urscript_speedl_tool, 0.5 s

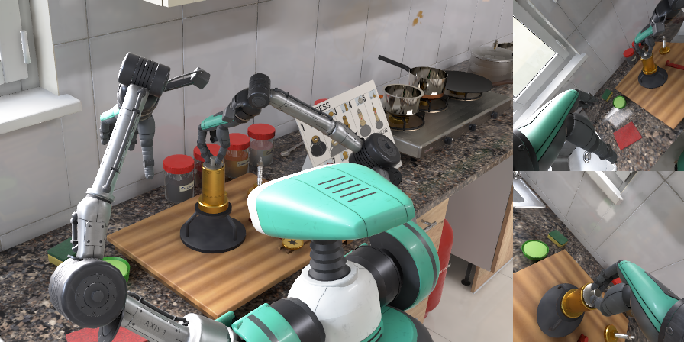R -78 704 1388, -2 100 3, -88 -3 48, 9, tips 15 34 124, 23 57 125, 6 59 125, -10 43 56, -22 42 51. L -193 528 1028, 1 100 1, 48 1 -88, 96, tips 15 12 123, 21 -106 124, 4 -106 125, -13 -107 122, -28 -104 102. Base. Camera 972, 2 47 88, 100 -4 0

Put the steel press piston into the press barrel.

speedl(in_tool([0.000, -0.001, 0.024, 0.00, 0.00, 0.00]), a=5) # right
rq_move(255) # right
set_thumb([0.000, 0.000, 0.000]) # right
set_index([0.000, 0.000, 0.000]) # right
set_middle([0.000, 0.000, 0.000]) # right
set_ring([0.000, 0.000, 0.000]) # right
set_little([0.000, 0.000, 0.000]) # right
speedl(in_tool([0.000, 0.000, 0.000, 0.00, 0.00, 0.00]), a=5) # left
rq_move(0) # left
set_thumb([0.000, 0.000, 0.000]) # left
set_index([0.000, 0.000, 0.000]) # left
set_middle([0.000, 0.000, 0.000]) # left
set_ring([0.000, 0.000, 0.000]) # left
set_little([0.000, 0.000, 0.000]) # left
set_base([0.000, 0.000, 0.000])
